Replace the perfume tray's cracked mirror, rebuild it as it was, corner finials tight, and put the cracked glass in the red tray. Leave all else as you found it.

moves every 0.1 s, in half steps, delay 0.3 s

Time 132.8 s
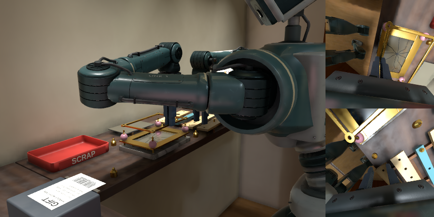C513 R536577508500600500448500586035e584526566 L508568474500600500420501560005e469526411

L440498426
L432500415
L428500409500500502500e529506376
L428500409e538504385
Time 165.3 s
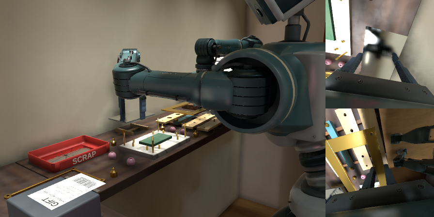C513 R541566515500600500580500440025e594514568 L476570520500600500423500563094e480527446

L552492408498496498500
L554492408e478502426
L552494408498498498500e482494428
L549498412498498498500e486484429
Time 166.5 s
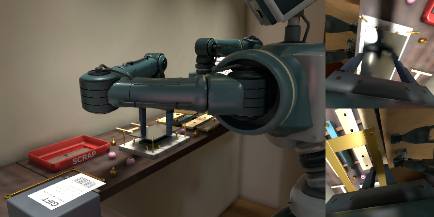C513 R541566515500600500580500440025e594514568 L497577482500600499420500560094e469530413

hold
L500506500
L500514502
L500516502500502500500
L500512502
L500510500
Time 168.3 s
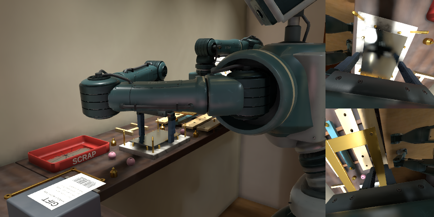C513 R540566515500600500580500440025e593514568 L497581482500600500420500560110e469532413

R432496417 L444480450500500500460
R430496413 L431498439500500500460
R430496411 L424510432500502500460
R430496411 L424510430500502500463
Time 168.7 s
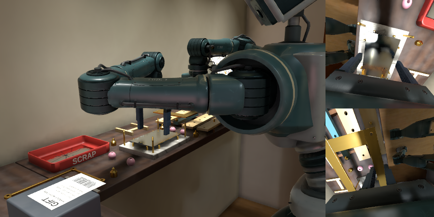C513 R530566502501600500580500440025e576511559 L492573478500600500420500560087e469529406

R432496417 L424508430
R437500422 L417512427e516500426
R454510445 L420516428496498500500e519500436
R474520469 L428522434e517502450
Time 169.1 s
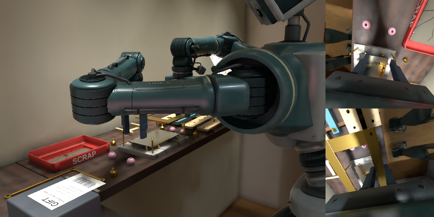C513 R516565484500600500580500440025e559510543 L478574465501600501422500562051e471531389

R487516489 L446532450
R494508497 L462540466
L479536478
hold
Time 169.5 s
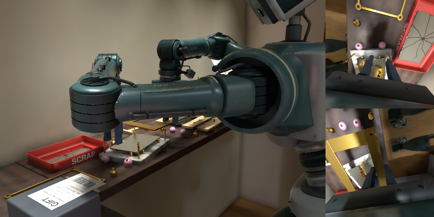C513 R509568474500600500580500440025e553512535 L465574454500600502423499563036e474531378

hold
hold
hold
hold
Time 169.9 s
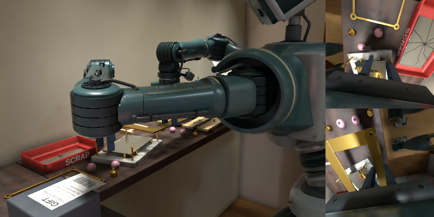C513 R508568474500600500580500440025e553512535 L462578452500600502423499563036e475532377

hold
hold
hold
R494500497
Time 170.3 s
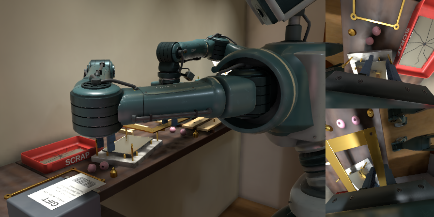C513 R508568474500600500580500440025e553512535 L462578452500600502423499563036e475532377

hold
hold
hold
hold
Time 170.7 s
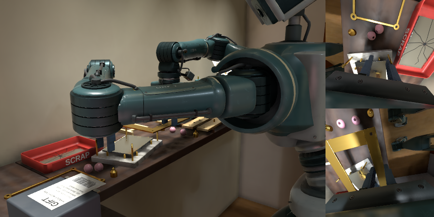C513 R508568474500600500580500440025e553512534 L462578452500600502423499563036e475532377

hold
R509496513 L498504496
R521492528 L502492502
R533488545 L502474504
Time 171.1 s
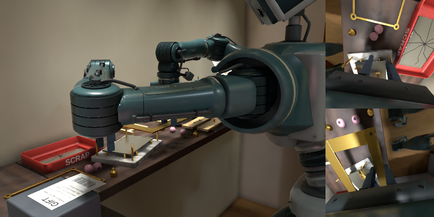C513 R508568474500600500580500440025e553512534 L462578452500600502423499563036e475532377

R542488552 L502452504
R537500544 L502442500498496500500
R521512526 L497444492500490498504
R509512511 L491462471509472493500
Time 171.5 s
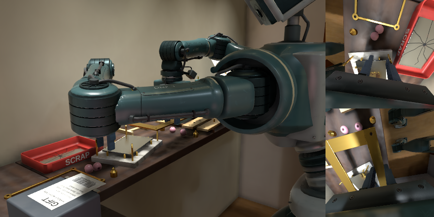C513 R513567480500600500580500440025e559511543 L462574452500600500422500562036e474530379

L485486451517456490500
R500500500 L487516453515460492500
L491538471510474495500
L494546487506488495500
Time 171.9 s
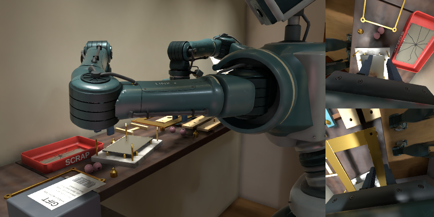C513 R517568486500600500580500440025e562512547 L461565448503600504414500551040e477529373

L499540494
L500524500
hold
L500502500
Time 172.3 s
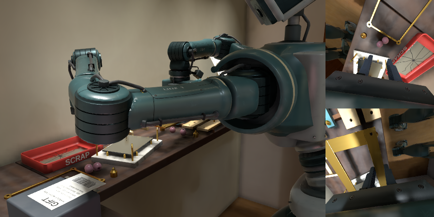C513 R517568486500600500580500440025e561512547 L460572442506599512407501536040e480531366

hold
hold
hold
hold
